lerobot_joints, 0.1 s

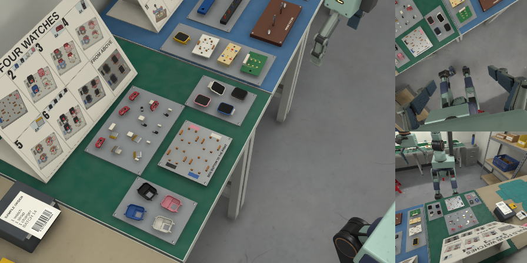R joints 21 1 0 111 0 68 -21, 381 -137 323, 0 0 -100, 0 -100 0, 138. Torso joints 367. Base. Camera 93 653 1114, 38 -43 -82, -76 -65 0
{"j1.pos": 20.8, "j2.pos": 1.0, "j3.pos": -0.4, "j4.pos": 110.9, "j5.pos": 0.1, "j6.pos": 67.9, "j7.pos": -21.3, "grip.pos": 100, "t1.pos": 367.3, "forward.pos": 0.0, "left.pos": 0.0, "turn_left.pos": 0.0}

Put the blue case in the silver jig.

{"j1.pos": 20.8, "j2.pos": 1.1, "j3.pos": -0.4, "j4.pos": 110.8, "j5.pos": 0.0, "j6.pos": 68.1, "j7.pos": -21.2, "grip.pos": 100, "t1.pos": 367.3, "forward.pos": 46.6, "left.pos": -1.2, "turn_left.pos": 4.7}
